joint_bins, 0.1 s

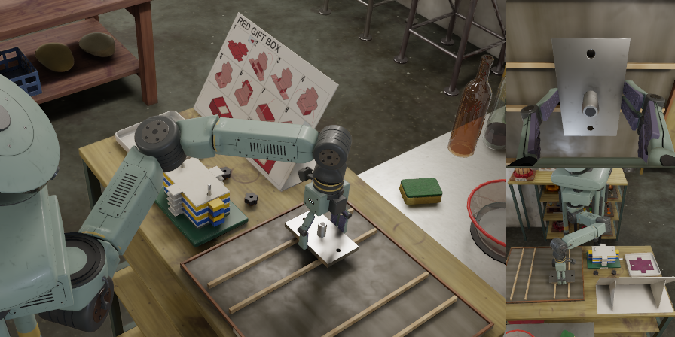R joints -55 109 84 87 70 97 -142, 763 88 48, 0 -1 -100, 95 32 0, 90. Torso joints 557. Base. Camera 275 -860 1126, 24 72 -65, 95 -30 3

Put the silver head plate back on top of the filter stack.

130 134 124 121 123 134 131 148 128 128 128 128
